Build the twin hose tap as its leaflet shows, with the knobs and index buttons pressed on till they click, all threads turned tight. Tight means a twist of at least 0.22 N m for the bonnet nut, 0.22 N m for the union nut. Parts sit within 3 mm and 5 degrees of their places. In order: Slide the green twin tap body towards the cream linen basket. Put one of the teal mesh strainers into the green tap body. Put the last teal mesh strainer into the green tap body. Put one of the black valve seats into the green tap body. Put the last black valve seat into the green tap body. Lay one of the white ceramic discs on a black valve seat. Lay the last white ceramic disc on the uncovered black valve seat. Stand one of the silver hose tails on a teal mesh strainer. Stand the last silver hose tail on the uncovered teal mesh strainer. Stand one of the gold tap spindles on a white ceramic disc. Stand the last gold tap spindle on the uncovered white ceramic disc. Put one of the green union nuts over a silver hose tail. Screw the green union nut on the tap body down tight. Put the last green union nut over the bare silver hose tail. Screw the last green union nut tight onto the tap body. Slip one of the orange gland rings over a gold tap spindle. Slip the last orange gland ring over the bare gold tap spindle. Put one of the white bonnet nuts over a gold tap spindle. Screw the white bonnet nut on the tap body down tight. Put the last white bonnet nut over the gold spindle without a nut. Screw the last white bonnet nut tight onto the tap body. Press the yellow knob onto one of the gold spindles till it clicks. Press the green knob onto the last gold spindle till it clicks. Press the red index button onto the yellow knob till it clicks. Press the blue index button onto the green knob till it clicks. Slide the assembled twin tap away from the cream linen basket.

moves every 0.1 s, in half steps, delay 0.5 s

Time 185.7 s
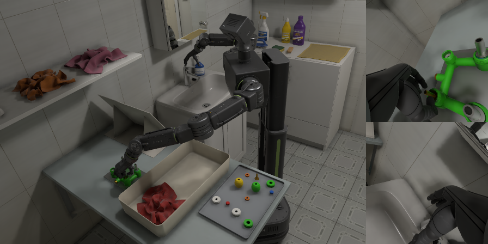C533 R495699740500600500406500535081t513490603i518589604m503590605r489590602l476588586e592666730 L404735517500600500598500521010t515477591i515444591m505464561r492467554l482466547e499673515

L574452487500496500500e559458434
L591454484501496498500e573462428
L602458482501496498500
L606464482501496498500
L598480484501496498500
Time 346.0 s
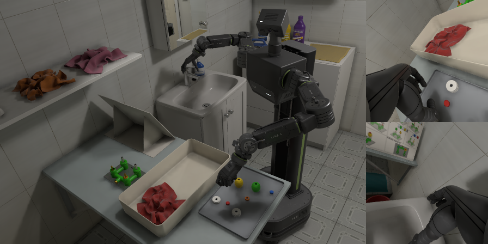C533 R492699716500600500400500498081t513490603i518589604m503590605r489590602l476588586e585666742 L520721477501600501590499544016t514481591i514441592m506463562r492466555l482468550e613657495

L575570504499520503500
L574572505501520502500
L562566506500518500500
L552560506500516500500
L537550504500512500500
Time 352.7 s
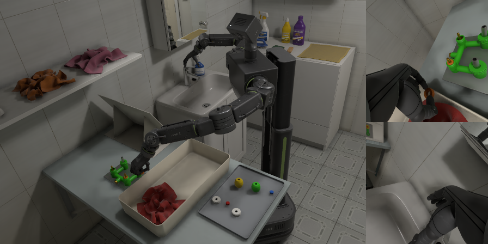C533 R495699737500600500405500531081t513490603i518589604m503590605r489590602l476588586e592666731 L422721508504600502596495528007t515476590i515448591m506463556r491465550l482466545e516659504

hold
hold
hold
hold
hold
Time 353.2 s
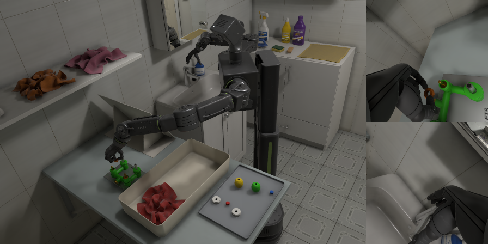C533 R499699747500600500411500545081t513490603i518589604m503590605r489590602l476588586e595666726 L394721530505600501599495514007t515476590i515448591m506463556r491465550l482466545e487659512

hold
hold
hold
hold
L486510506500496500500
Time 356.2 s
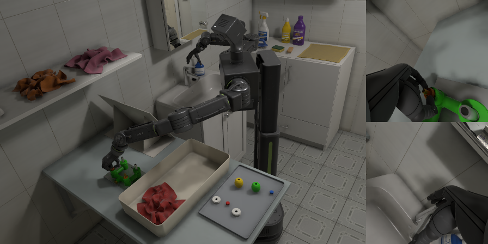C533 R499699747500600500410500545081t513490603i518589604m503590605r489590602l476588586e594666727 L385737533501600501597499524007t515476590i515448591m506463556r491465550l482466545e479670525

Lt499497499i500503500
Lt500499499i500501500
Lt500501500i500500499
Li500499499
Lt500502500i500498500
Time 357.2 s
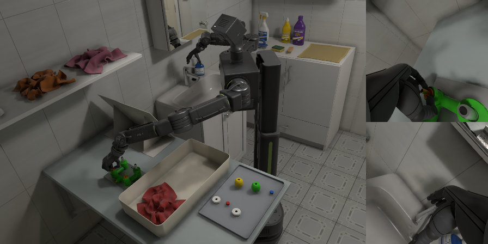C533 R499699747500600500411500545081t513490603i518589604m503590605r489590602l476588586e594666727 L385737533501600501597499524009t515476590i515447591m506463556r491465550l482466545e479671526

Lm499500504r500501502
Lr500500502l500500501
Lm500500501l500500501
hold
Lr500499501l500500501
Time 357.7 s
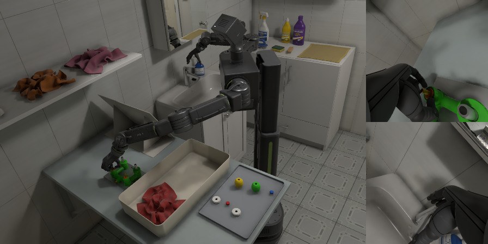C533 R499699747500600500411500545081t513490603i518589604m503590605r489590602l476588586e594666727 L385737533501600501597499524013t515479590i515443591m506463559r491467552l482467547e479671526

L503496499
L503492499m500500501r500499501
L503484499l500499501
L503474499
L503468499
Ll501500500
L503486499
hold
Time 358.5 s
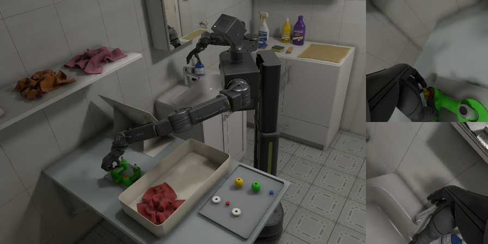C533 R499699747500600500411500545081t513490603i518589604m503590605r489590602l476588586e594666727 L385737533501600501597499524013t515479590i514443591m505463562r492466555l482468549e479671525

hold
hold
Li500499501
Lt500503505i500495507m499500505
Lt500512512i501484513m499494522
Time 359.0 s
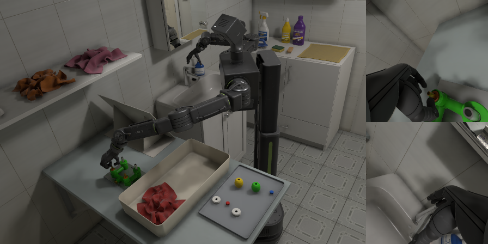C533 R499699747500600500411500545081t513490603i518589604m503590605r489590602l476588586e594666727 L385732533501600501597499524013t515479590i514443591m505463563r492466555l482467550e479668524

Lt500523513i503475512m499472538
Lt500526508i503476505m501453535
Lt498519501i504487500m501457518
Li503495499m500472504
Lm500488500
Lm500495500
Lt500501500
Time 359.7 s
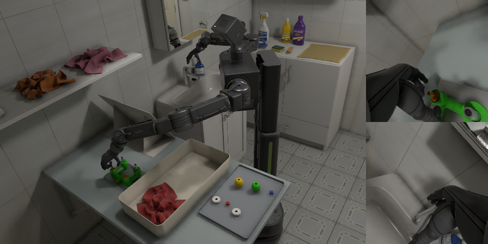C533 R499699747500600500411500545081t513490603i518589604m503590605r489590602l476588586e594666727 L385732533501600501597499524049t515496604i516420606m505449595r492466555l482467550e479668524

hold
hold
L506488497500498500500t500491501i500504501m500504500e502486496
L513476493500496500500t500488501i500509501m500509500e507476488
L524464486500492500500t500489501i500513501m500512500e514466474
L536456479500488500500t500489500i501511500m500512500e524458460
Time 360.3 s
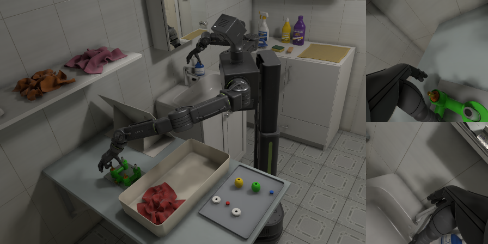C533 R499699747500600500411500545081t513490603i518589604m503590605r489590602l476588586e594666727 L385732533501600501597499524080t513510603i519411604m505411606r492466555l482467550e479668524

L551450473500484500500t500490500i501510500m500512500
L564444466500480500500t500495500i500503500m500505500
L577442458500478500500t500496500i500503500m500505500
L584444454500476500500t500497500i500500499m500501500
L579464459500478500500t500494500i500502500m500503500r500500498l500500498
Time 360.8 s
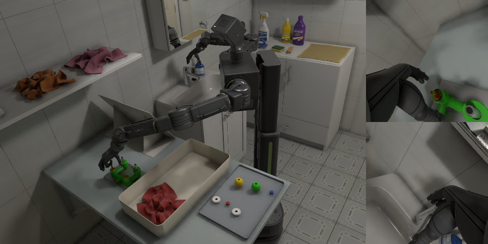C533 R499699747500600500410500545081t513490603i518589604m503590605r489590602l476588586e594666727 L387729532501600501596499526067t513500605i519421606m505419605r492466555l482467550e480665522

L563486468501482498500t500499500i500502500r500501500l500501500
L538500480t500497499i500503500m500503499r500500499l500500499
L519504490t500502500i500502500m500501500r500500501l500500501
hold
Lm500499500
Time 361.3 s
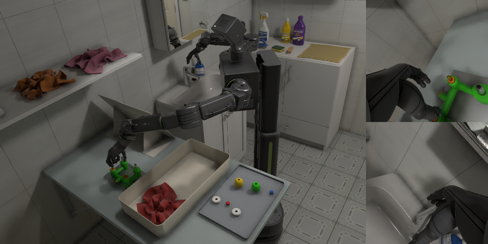C533 R499699747500600500410500545081t513490603i518589604m503590605r489590602l476588586e594666727 L399718525500600500592500540047t513490605i520430605m505430606r492466555l482467550e490655509

hold
hold
B497499504
B489498516
B477496532
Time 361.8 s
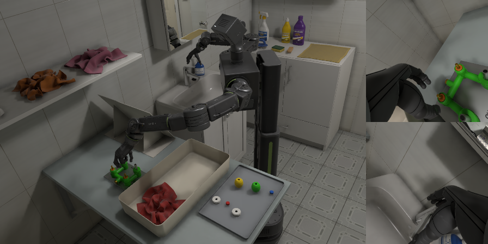C533 R499699747500600500411500545081t513490603i518589604m503590605r489590602l476588586e594666727 L407717521500600501588500547043t513488604i520432605m505432605r492466555l482467550e496654503

B466493547
B458490559
B453489566
B452489568
B454489566
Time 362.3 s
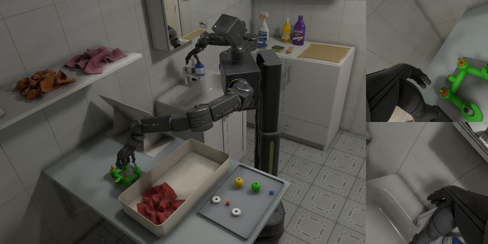C533 R497700745500600500409501542081t513490603i518589604m503590605r489590602l476588586e594666727 L413718517501600501587499549044t513489605i520432605m505432605r492466555l482467550e500654502

B459490559
B467493548
B477496533
B489498516
hold
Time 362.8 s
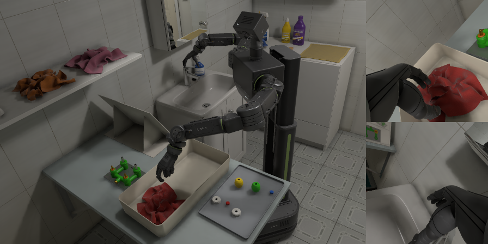C533 R493699732500600500402500520081t513490603i518589604m503590605r489590602l476588586e591666737 L463717491500600501573499568044t513489605i520432605m505432605r492466555l482467550e547654496

hold
hold
hold
hold
hold
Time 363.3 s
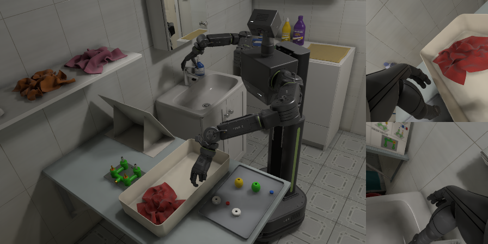C533 R492699725500600500400500507081t513490603i518589604m503590605r489590602l476588586e586666743 L492716482500600501564500577044t513489605i520432605m505432605r492466555l482467550e580654498

hold
hold
L519506498500498500500
L542514497500494500500
L565530493500490500500
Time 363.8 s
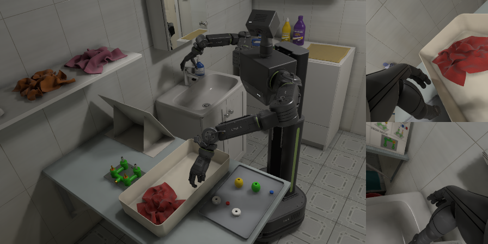C533 R491699725500600500400500507081t513490603i518589604m503590605r489590602l476588586e586666742 L491717481500600501564499577044t513489605i520432605m505432605r492466555l482467550e580654498

L577548493500486500500
L572568493500484500500
L557580494500484500500e532538489
L539582497500486500500
L524574498499488498500
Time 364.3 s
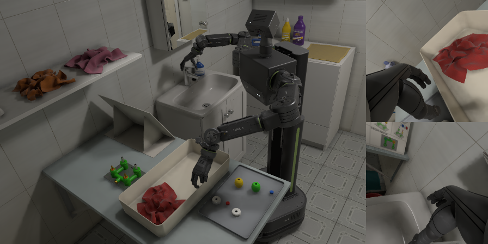C533 R490699725500600500400500507081t513490603i518589604m503590605r489590602l476588586e586666742 L494719481500600501563499578044t513489605i520432605m505432605r492466555l482467550e582654497

L516560500
L508544501500496500500
L506528501
L503514500500498500500
hold
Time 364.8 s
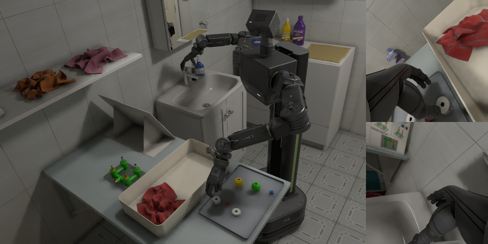C533 R491699725500600500400500507081t513490603i518589604m503590605r489590602l476588586e586666743 L507733480500600500554500584044t513489605i520432605m505432605r492466555l482467550e590661495

hold
hold
L503508500
L503516500
L503522500
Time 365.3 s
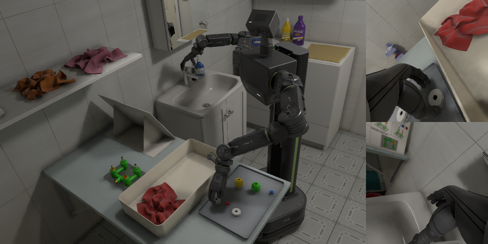C533 R491699725500600500400500507081t513490603i518589604m503590605r489590602l476588586e586666742 L508741480500600500552500586044t513489605i520432605m505432605r492466555l482467550e589664495

L501522502500500503500
L501518502
L501512502
hold
hold
hold
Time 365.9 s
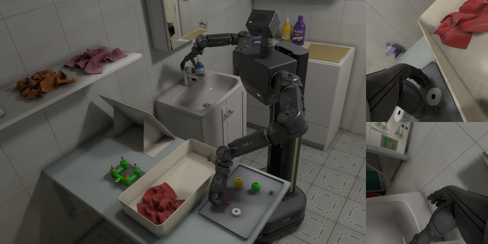C533 R491699725500600500400500507081t513490603i518589604m503590605r489590602l476588586e586666742 L508743480501600500551500586044t513489605i520432605m505432605r492466555l482467550e588665495

Lt500497500i500503500m500503500
Lt500495500i500505500m500505500
Lt500495500i500505500
Lt500495500i500505500m500505500
Lt500496500i500506500m500505500
Lt500496500i500506500m500505500
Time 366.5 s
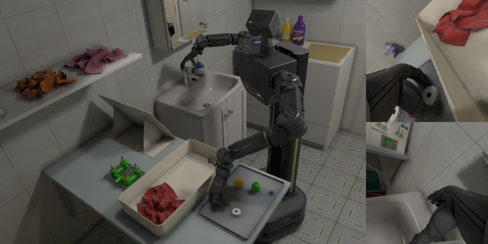C533 R491699725500600500400500507081t513490603i518589604m503590605r489590602l476588586e586666742 L508746480499600500551500586044t513489605i520433605m505432605r492466555l482467550e587667495

Lt500498500i500501500m501500500
L503500500t500492498i499502499m500501499r500500499l500500499
Lt501487497i499504498m500503498r500500497l501500498
Lt501489498m500505499
L502498499t501490498i499507499m500506499l501500498
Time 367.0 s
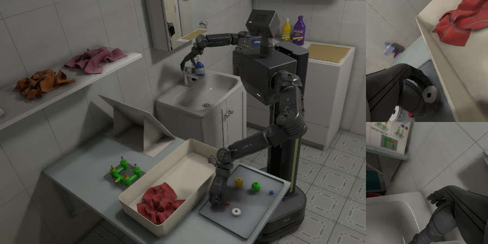C533 R491699725500600500400500507081t513490603i518589604m503590605r489590602l476588586e586666742 L508746480499600500551500586032t513484605i520440606m505439605r492466555l482467550e587667495

L502490499r500500498l501500498
L502480499500498500500r500500498
L504472499500492500500i500506499r500500498l500500498
L506466495500484500500
L510462490500472500500t501489498r500500498l500500498
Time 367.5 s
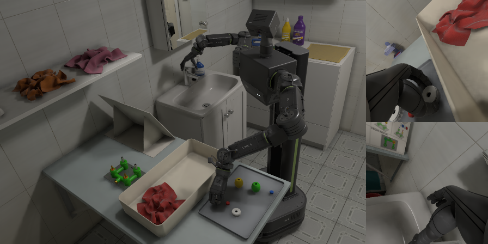C533 R491699725500600500400500507081t513490603i518589604m503590605r489590602l476588586e586666742 L508746480499600500551500586031t513482604i520440605m505438605r492466553l483467548e588667495

L513460484500464500500e494482502
L518458480500458500500
L519458479499456498500r500499498l500499499
L519458476499454498500
L519458476499454498500
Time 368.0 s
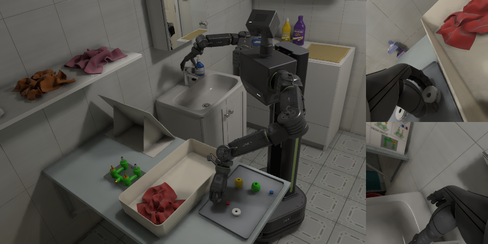C533 R491699725500600500400500507081t513490603i518589604m503590605r489590602l476588586e586666742 L508742479499600500546500589030t513483604i520440605m505439605r492467550l482467545e588666495

L519458476500454500500
L521458475500454500500e487474506
L521460475500456500500e481466508
L520460473500454500500e475450513
L520460473499454498500e468444518
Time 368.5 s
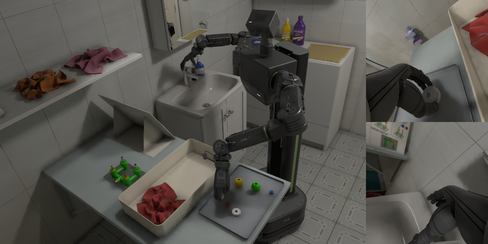C533 R491699725500600500400500507081t513490603i518589604m503590605r489590602l476588586e586666742 L512733475499600500517500599030t513483604i520440605m505439605r492466548l482466544e588662495

L521458472499454498500e467438522
L523460471499454498500e466440525
L524462470500456500500e466446525
L523474471500460500500e469462523
L519486476500466500500e474480516
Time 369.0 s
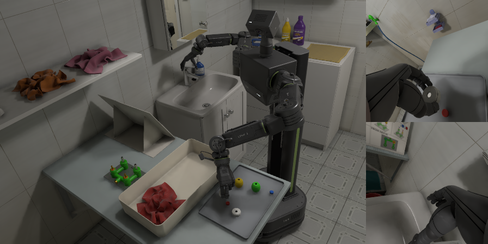C533 R491699725500600500400500507081t513490603i518589604m503590605r489590602l476588586e586666742 L515725469499600500484500599030t513483604i520440605m505439605r492466548l482466544e585657496

L513496484500478500500e482494510
hold
hold
hold
hold
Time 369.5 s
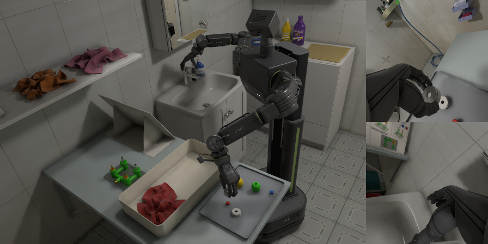C533 R491699725500600500400500507081t513490603i518589604m503590605r489590602l476588586e586666742 L520718463499600500454500589030t513483604i520440605m505439605r492466548l482466544e578645501

B502500497
B507501487
B514502473
B521502460
B528503448
B534503438
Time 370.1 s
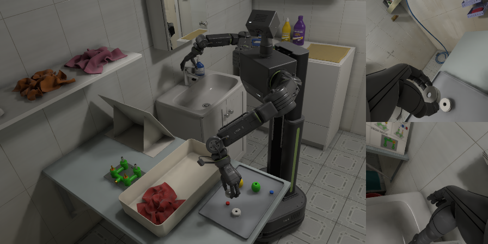C533 R491699725500600500400500508081t513490603i518589604m503590605r489590602l476588586e586666742 L521718462500600500448500585030t513483604i520440605m505439605r492466548l482466544e576645502

B537503431
B539503427
B540503425
B540503426
B537503431
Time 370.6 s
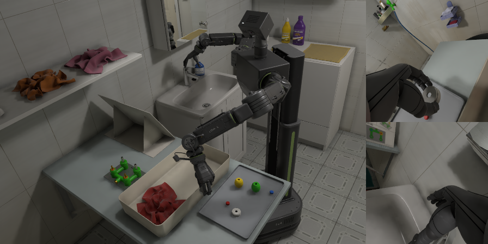C533 R496699735500600500402500521081t513490603i518589604m503590605r489590602l476588586e592666740 L490718470499600500460500592030t513483604i520440605m505439605r492466548l482466544e555645502

B533503438
Lt502489498r499499499l500499499 B528503447
B522502458
B515502472
B508501486
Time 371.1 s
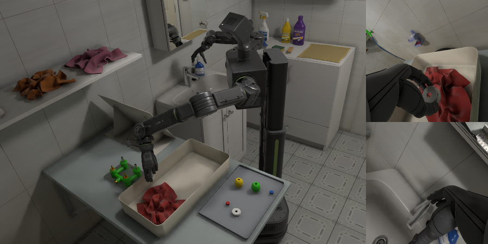C533 R510699752500600500412500547081t513490603i518589604m503590605r489590602l476588586e603666731 L433718498500600500486500599030t513483604i520440605m505439605r492466548l482466544e504645512

hold
hold
hold
hold
hold
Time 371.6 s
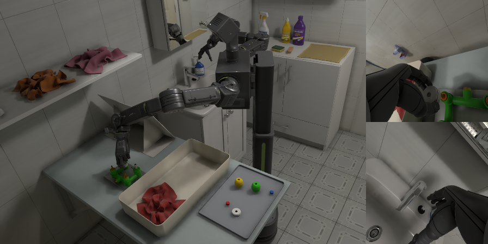C533 R520699760500600500420500560081t513490603i518589604m503590605r489590602l476588586e610666723 L404718522500600500502500600030t514483604i520440605m505439605r491465547l482465543e473644525

hold
hold
hold
L503500499500516500500
L501502496500530500500
